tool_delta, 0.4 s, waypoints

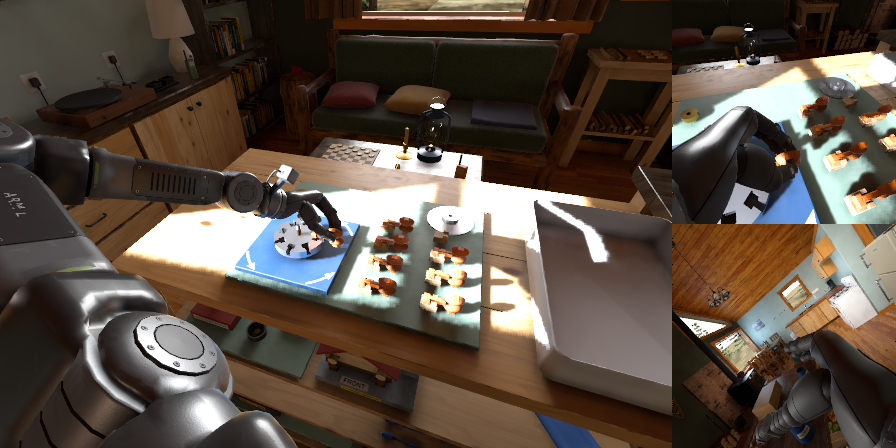R 494 -67 -123, 73 9 68, 68 -23 -70, 96, tips 15 -12 123, 21 106 124, 4 106 125, -13 107 122, -28 104 102. L -25 450 515, 57 80 -21, -35 0 -94, 8, tips 15 -33 124, 24 -55 126, 6 -56 126, -10 -42 56, -22 -42 51. Base. Head 49 38. Camera 534, -3 64 77, 100 4 0

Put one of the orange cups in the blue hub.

R500500499 L498499499504499496492t502481493i498510496m499509496r500500500l500500500 B500500500 E500500
